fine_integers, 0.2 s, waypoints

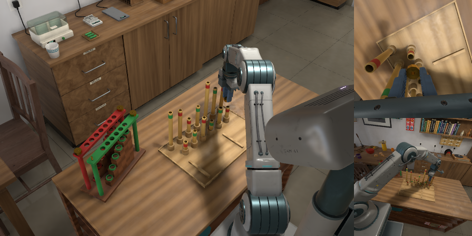R 507 -464 164, 0 -1 -100, -92 40 -1, 24. Base. Camera -96 516 1119, 49 -53 -69, -74 -68 0
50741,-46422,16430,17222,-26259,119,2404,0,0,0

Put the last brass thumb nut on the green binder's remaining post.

50691,-41196,18318,19332,-24736,-17,15,-2,0,0
